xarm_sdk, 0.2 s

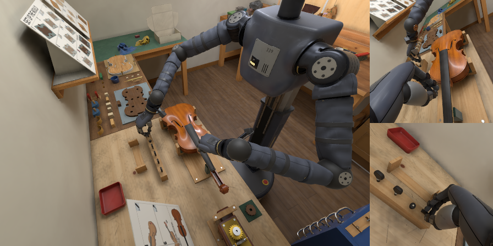R 633 -193 882, 0 0 -100, 100 7 0, 1, tips 15 39 125, 24 56 125, 7 54 126, -10 41 58, -21 41 52. L 433 115 981, 0 -21 -98, -30 93 -20, 0, tips 15 -42 124, 24 -50 125, 6 -50 125, -10 -41 60, -22 -40 55. Base. Camera 679 466 1610, -27 -63 -73, -89 44 -6
right.set_servo_cartesian([632.7, -193.4, 881.8, -179.9, -0.2, 94.0])
right.set_gripper_position(8)
right.move_thumb(15.3, 38.9, 124.7)
right.move_index(23.8, 55.7, 125.3)
right.move_middle(7.1, 53.8, 126.0)
right.move_ring(-9.7, 41.2, 57.7)
right.move_little(-21.3, 41.3, 52.5)
left.set_servo_cartesian([432.6, 114.6, 980.7, -168.5, -3.9, -162.7])
left.set_gripper_position(0)
left.move_thumb(15.1, -41.6, 124.0)
left.move_index(23.7, -50.1, 125.2)
left.move_middle(6.0, -49.9, 124.8)
left.move_ring(-9.7, -41.2, 60.3)
left.move_little(-21.6, -40.1, 54.6)
base.move(0.0, 0.0, 0.0)

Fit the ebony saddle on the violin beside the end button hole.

right.set_servo_cartesian([633.0, -192.4, 887.6, -179.9, -0.3, 94.0])
right.set_gripper_position(0)
right.move_thumb(16.0, 46.7, 121.5)
right.move_index(23.5, 52.2, 124.2)
right.move_middle(6.4, 49.7, 123.7)
right.move_ring(-9.8, 41.4, 57.3)
right.move_little(-20.3, 40.5, 53.3)
left.move_thumb(15.1, -43.8, 123.2)
left.move_index(22.8, -47.8, 125.3)
left.move_middle(5.9, -48.1, 124.5)
left.move_ring(-9.8, -41.3, 60.2)
left.move_little(-21.3, -40.1, 54.6)
